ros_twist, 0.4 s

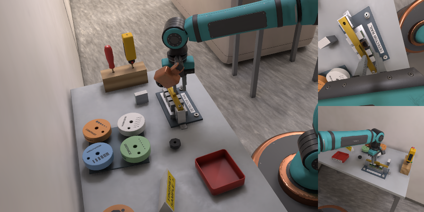R 458 -374 943, -1 0 -100, -84 54 1, 23. Camera 1033 424 1672, -40 -66 -63, -81 57 -9

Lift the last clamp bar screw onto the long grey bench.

twist: {linear: {x: 0.063, y: 0.079, z: -0.036}, angular: {x: 0.01, y: 0.01, z: -0.20}}
gripper: {position: 0.023}
